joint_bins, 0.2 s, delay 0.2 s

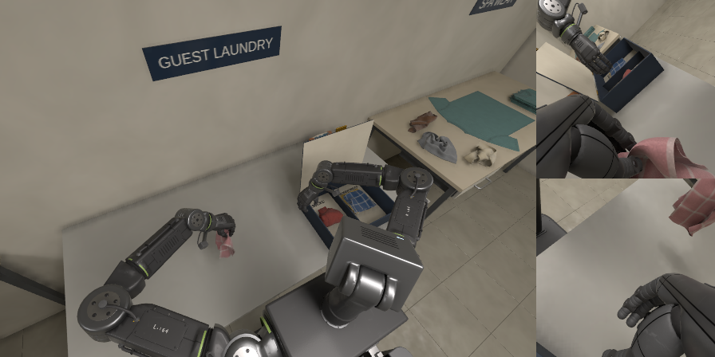R joints 111 62 -120 111 108 -64 -49, 439 -255 238, 0 -34 -94, -1 94 -34, 34, tips 13 16 105, 18 62 106, 4 62 105, -10 63 102, -23 65 92. L joints 105 53 -111 111 125 -48 -48, 449 114 283, 0 -6 -100, -1 100 -6, 0, tips 12 -30 104, 18 -44 106, 4 -41 106, -10 -39 103, -23 -39 92. Torso joints 803. Base. Camera 30 210 1116, 55 -33 -77, -46 -89 5

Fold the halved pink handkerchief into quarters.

128 128 128 128 128 128 128 107 128 128 128 128 128 128 128 128 128 128 128 128 128 128 128 128 128 128 128 128 128 128 0 128 128 128 128 128 128 128 128 128 128 128 128 128 128 128 128 128 129 128
